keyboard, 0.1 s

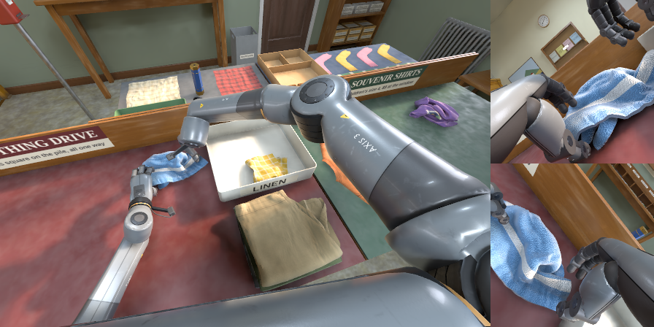R -205 572 479, 6 100 6, -58 -1 82, 48, tips 16 15 123, 26 79 125, 6 79 124, -15 79 121. L -357 630 394, -21 75 63, 22 66 -71, 59, tips 17 -9 124, 27 -84 125, 6 -84 125, -16 -84 121. Base. Head -8 53. Camera 675, 0 80 60, 100 0 0

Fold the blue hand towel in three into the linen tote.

R> x1 L> a1 w3
